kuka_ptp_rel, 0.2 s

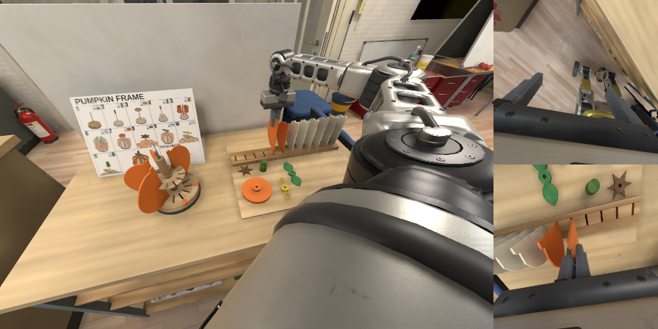R joints 78 82 -79 78 -91 89 -150, 398 -556 166, 0 0 -100, 57 82 1, 3. L joints 107 71 -78 135 -65 106 -112, 280 250 302, 0 0 -100, 0 -100 0, 110. Torso joints 453. Base. Head -48 45. Camera 94 -60 508, 47 -52 -71, -74 -67 0

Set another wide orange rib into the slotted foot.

R: PTP_REL {A1 1.80, A2 -0.97, A3 1.77, A4 4.53, A5 -0.42, A6 3.65, A7 5.44}
R: GRIP(0.2)
